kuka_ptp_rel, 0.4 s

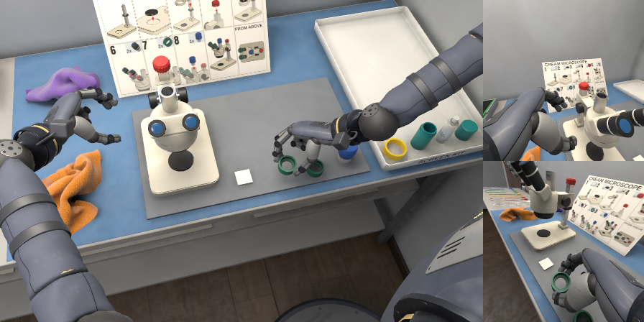R joints 60 47 -114 106 -10 -31 125, 447 -103 882, -1 46 -89, 99 12 5, 35, tips 15 22 124, 24 71 125, 6 72 125, -10 41 58, -22 41 53. L joints 45 27 -29 56 95 -59 -26, 669 172 1036, -10 -65 -75, -89 40 -24, 56, tips 15 -11 124, 24 -82 126, 6 -83 126, -10 -40 66, -21 -39 60. Torso joints 853. Base. Camera 158 287 1671, 39 -34 -86, -63 -78 2

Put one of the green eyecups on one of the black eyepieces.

R: PTP_REL {A1 11.32, A2 -5.99, A3 -2.82, A4 10.56, A5 7.95, A6 -14.35, A7 -10.96}
R: GRIP(19.5)
R: SET_thumb({thumb_x -0.3, thumb_y 0.2, thumb_z 0.1})
R: SET_middle({middle_x 0.1, middle_y -0.3, middle_z 0.0})
R: SET_ring({ring_x 0.1, ring_y 0.7, ring_z -1.7})
R: SET_little({little_x -0.2, little_y 0.3, little_z -1.4})
L: PTP_REL {A1 0.02, A2 0.06, A3 -0.03, A4 0.19, A5 -0.05, A6 -0.01, A7 0.20}
L: GRIP(56.6)
SET_torso({t1 -0.9})
